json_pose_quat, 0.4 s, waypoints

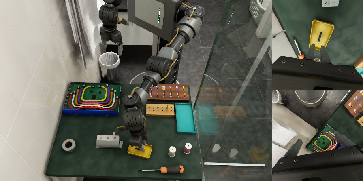R 456 12 236, 0 0 -100, 0 100 0, 110. L 716 452 52, -5 24 -97, -91 -42 -6, 20. Camera 1111 763 1077, -47 -42 -77, -66 75 0
{"right": {"position": [0.456, 0.012, 0.236], "rotation": [0.000, 0.000, -1.000, 0.000], "gripper": 0.110}, "left": {"position": [0.716, 0.452, 0.052], "rotation": [0.087, -0.837, 0.533, 0.085], "gripper": 0.020}}

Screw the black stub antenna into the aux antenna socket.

{"left": {"position": [0.716, 0.453, 0.019], "rotation": [0.087, -0.836, 0.535, 0.085]}}
